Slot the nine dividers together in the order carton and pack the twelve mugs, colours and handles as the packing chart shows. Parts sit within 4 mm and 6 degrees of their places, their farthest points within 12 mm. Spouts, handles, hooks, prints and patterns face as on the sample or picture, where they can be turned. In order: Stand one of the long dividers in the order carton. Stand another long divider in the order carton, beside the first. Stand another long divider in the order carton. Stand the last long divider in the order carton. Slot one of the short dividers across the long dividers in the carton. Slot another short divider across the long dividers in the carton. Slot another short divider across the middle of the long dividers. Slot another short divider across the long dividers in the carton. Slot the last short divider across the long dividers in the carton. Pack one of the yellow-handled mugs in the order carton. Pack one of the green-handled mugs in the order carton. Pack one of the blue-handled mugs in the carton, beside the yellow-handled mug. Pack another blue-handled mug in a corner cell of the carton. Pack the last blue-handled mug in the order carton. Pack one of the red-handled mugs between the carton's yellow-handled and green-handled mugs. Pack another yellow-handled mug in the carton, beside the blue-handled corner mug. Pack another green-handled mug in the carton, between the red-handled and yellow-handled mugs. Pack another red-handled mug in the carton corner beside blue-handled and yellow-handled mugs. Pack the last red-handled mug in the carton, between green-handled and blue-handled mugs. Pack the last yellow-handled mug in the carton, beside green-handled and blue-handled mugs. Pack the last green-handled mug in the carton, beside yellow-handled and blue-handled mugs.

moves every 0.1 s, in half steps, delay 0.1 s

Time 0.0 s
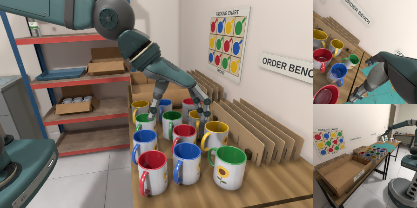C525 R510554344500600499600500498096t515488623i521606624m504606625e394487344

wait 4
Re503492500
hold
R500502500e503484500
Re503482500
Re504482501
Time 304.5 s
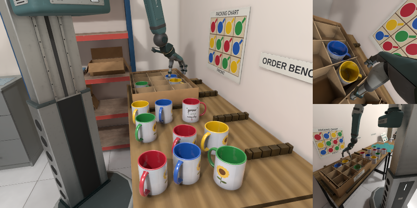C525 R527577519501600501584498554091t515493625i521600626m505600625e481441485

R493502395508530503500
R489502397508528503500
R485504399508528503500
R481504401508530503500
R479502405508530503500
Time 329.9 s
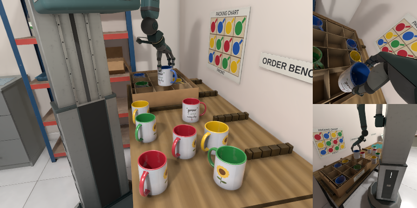C525 R508561497503600497563501577072t516503625i521592625m504590625e492420475

R488498509
hold
hold
hold
R500510500
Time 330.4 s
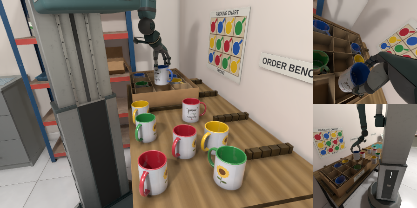C525 R504561500503600497561500580072t516503625i521591625m504590625e490420477

R501524498500498500500
R501528498
R500530500500500500500
R498546499
R500562500
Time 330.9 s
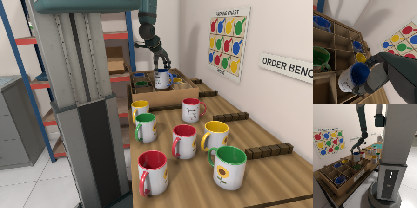C525 R504567500503600497560501580072t516503625i521591625m504590625e491426479

R500570500
R500568500
R498556499
R498542499
R498528499t501541494
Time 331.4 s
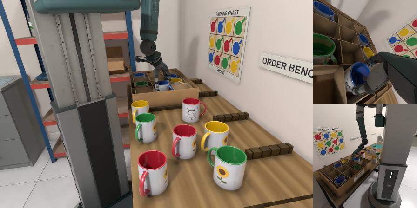C525 R504585500503600497560501580072t516503625i521591625m504590625e493444481

R500516497
R501506498
hold
hold
R500500500t501531497i499478499m501490499
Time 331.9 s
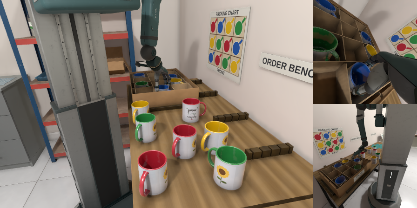C525 R504590500503600497560501580076t514501624i522593625m504591625e493449481

Rt500511500i500493500m500497500
Rt500499500i500501500m500501500
Rt500497500i500503500m500503500
Rt500496500i500505500m500505500
Rt501495500i500506500m500507500
Ri500503500m500505500
Rt500498500m500502500
hold
Rt500501500i500499500
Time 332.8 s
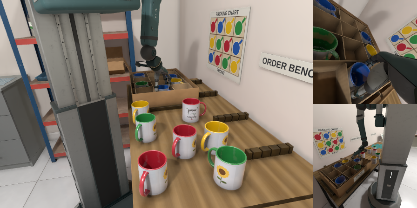C525 R505590500503600497560501580087t515496624i521598625m504597625e493449481

hold
hold
R498484499
R500466500t500497500i500503500m500503500
R502446497
R508436489500502500500
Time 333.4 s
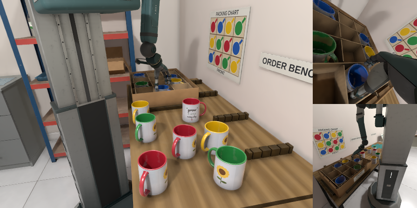C525 R505585500503600497560500580088t515495624i522598625m504599625e493445481

R525456469498508499500t500499500
R544482448498514499500
R557496430498518496500
R564500418498522496500
R559502410498524496500
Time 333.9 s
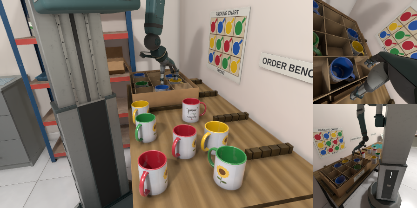C525 R517577485505600495571500570091t515493624i522600625m504600625e503436470

R553502405496522495500
R548502401495522496500
R544502401495524496500
R538502399495522496500
R532502397495522496500
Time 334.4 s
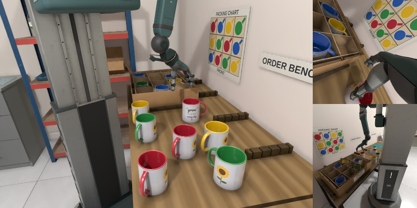C525 R528578462506599492583499555091t515493624i522600625m504600625e513437455

R525502396495522496500
R520502395495524496500
R515502396495524496500
R509502397494522498500
R502502397494522498500
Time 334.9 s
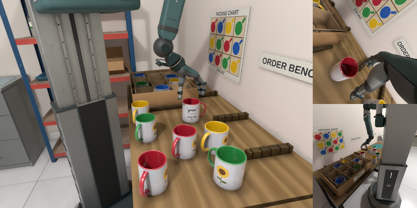C525 R534578432506599486594499534091t515493624i522600625m504600625e522439428

R497500396494524498500
R490500396496524499500
R485502399496522499500
R480502403494522498500
R474502404493522500500
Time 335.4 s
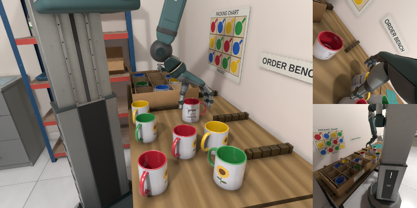C525 R533579408504598481599499515091t515493624i522600625m504600625e523440410

R469502405494522501500
R465502407494522501500
R459502410494524501500
R454502414494524501500
R449502418494522501500
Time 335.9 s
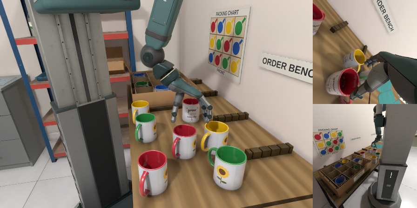C525 R522579381499597476600499491091t515493624i522600625m504600625e516443383

R447502421494522501500
R442502424494522501500
R439502428494522501500
R436502432493522502500
R432500437495522504500
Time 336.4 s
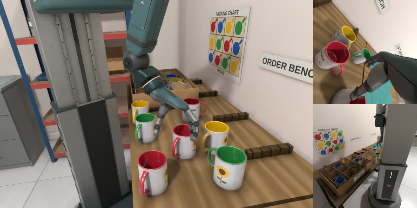C525 R507580361492596472596499471091t515493624i522600625m504600625e505445363

R433502446496522502500
R442502454496520502500
R458500469496512502500
R476500482499506502500
hold
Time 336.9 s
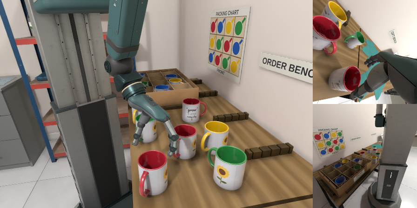C525 R494580351486595471590500457091t515493624i522600625m504600625e494446352

hold
hold
R498518499500500500500
R498536499
R498542499
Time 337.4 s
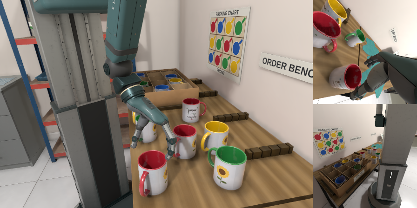C525 R494583351486595471590500457091t515493624i522600625m504600625e494448352

R500540500
R500530500
R499520502
R499510502
hold
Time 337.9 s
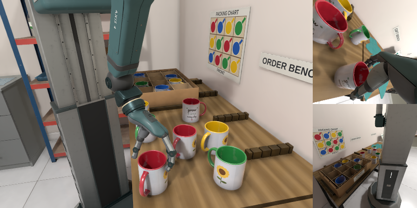C525 R493591351486595471590500457091t515493624i522600625m504600625e493457352

hold
Rt500506500i500493500m500494500
Rt500512500i500487500m500488500
Rt500511500i500488500m500488500
R500500500i500502500m500494500
Rt500513501i499492501m500499500
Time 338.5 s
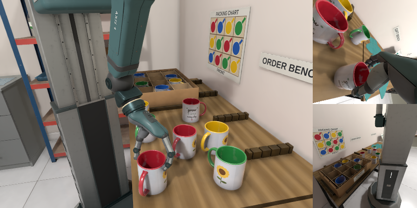C525 R493591351486595471590500457076t515500624i522591625m504590625e493457352

Rt501529499i499481500m500495499
Rt502540496i499471498m500488499
hold
Rt502540494i499470497m501485498
Ri499470497m501486498
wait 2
R500494500
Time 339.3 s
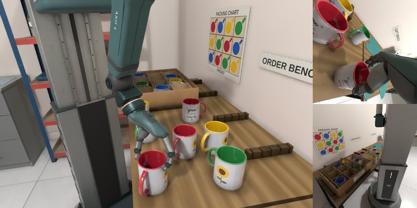C525 R493591351486595471590500457072t515503625i522591625m504590625e493457352

R500482500
R500458500
R498434499
R500412500
R500404500
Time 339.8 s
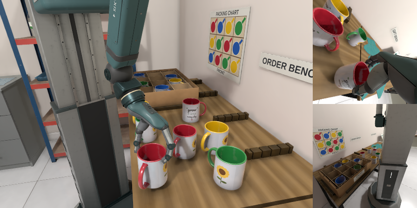C525 R494580351486595471590500457072t515503625i522591625m504590625e494444352

R498410499
R498424499
R498446499
R500466500
R500484500
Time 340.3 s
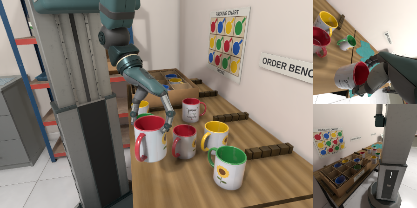C525 R494561351486595471590500457072t515503625i522591625m504590625e492425354

hold
hold
hold
hold
B498500503
B491500512
